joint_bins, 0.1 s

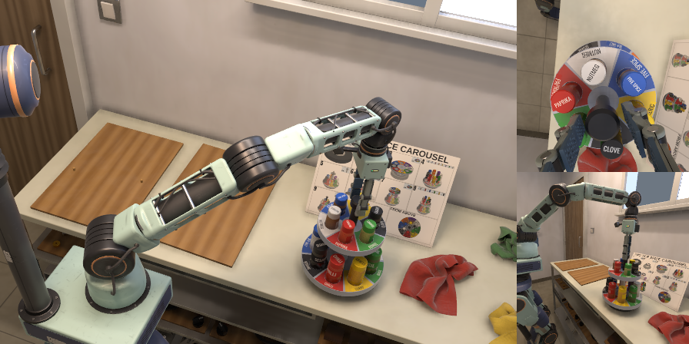R joints 63 51 35 50 -27 85 -150, 455 -478 304, -1 0 -100, 92 40 -1, 52. Torso joints 406. Base. Camera -572 -481 1302, 70 19 -68, 32 -94 6

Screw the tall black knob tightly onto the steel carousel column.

128 128 129 129 127 128 119 55 128 128 128 128
